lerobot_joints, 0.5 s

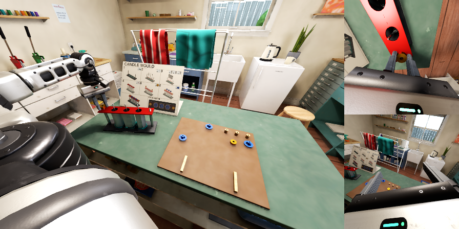R joints 54 56 -3 137 -101 64 3, 394 -161 458, 74 67 -7, 63 -66 40, 110. L joints 89 107 -85 85 -90 94 -110, 242 639 137, 0 0 -100, -100 -4 0, 26. Torso joints 431. Base. Head 41 38. Camera 105 57 458, 60 52 -61, 66 -75 0
{"right_j1.pos": 53.9, "right_j2.pos": 56.4, "right_j3.pos": -2.9, "right_j4.pos": 137.0, "right_j5.pos": -101.4, "right_j6.pos": 64.1, "right_j7.pos": 2.7, "right_grip.pos": 100, "left_j1.pos": 88.6, "left_j2.pos": 106.9, "left_j3.pos": -85.1, "left_j4.pos": 84.9, "left_j5.pos": -89.9, "left_j6.pos": 93.5, "left_j7.pos": -109.9, "left_grip.pos": 24, "t1.pos": 431.3, "forward.pos": 0.0, "left.pos": 0.0, "turn_left.pos": 0.0, "pan.pos": 41.2, "tilt.pos": 37.6}

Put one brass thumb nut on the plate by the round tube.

{"right_j1.pos": 53.9, "right_j2.pos": 56.4, "right_j3.pos": -3.0, "right_j4.pos": 136.9, "right_j5.pos": -101.4, "right_j6.pos": 64.1, "right_j7.pos": 2.7, "right_grip.pos": 100, "left_j1.pos": 87.7, "left_j2.pos": 106.9, "left_j3.pos": -84.6, "left_j4.pos": 84.9, "left_j5.pos": -89.6, "left_j6.pos": 93.3, "left_j7.pos": -162.9, "left_grip.pos": 0, "t1.pos": 431.0, "forward.pos": 0.0, "left.pos": 0.0, "turn_left.pos": 0.0, "pan.pos": 41.1, "tilt.pos": 37.6}
